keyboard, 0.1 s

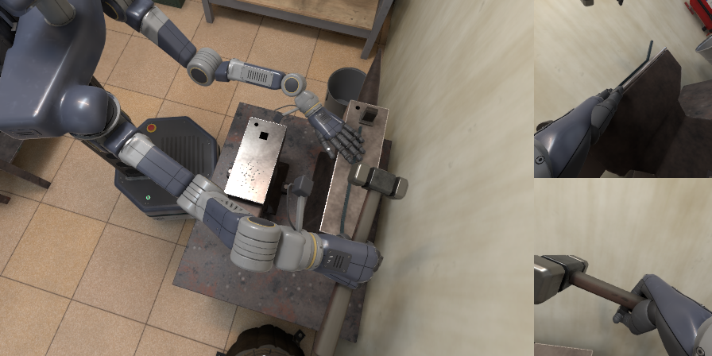R 191 587 69, 55 80 25, 79 -40 -47, 0, tips 13 48 115, 22 26 113, 6 38 75, -10 37 69, -23 38 65. L 209 881 388, 39 82 -42, -50 57 65, 29, tips 55 -104 74, 28 -141 99, 4 -153 102, -18 -145 98, -40 -123 85. Camera 1646, 0 95 32, 100 0 0

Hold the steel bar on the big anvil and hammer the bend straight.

R> d1 q1 l1 L> f2 j1 x15 index 0 0 -1 ring 1 -1 -1
